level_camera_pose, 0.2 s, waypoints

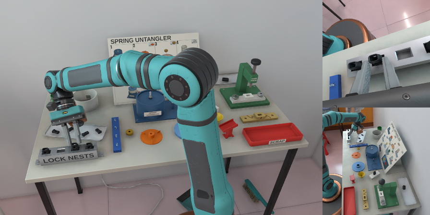R -309 704 736, 26 74 -62, -96 20 -17, 23. Base. Camera 771, 0 60 80, 100 0 0
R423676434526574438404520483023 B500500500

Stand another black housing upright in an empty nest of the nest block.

R423676434527574438404520482033
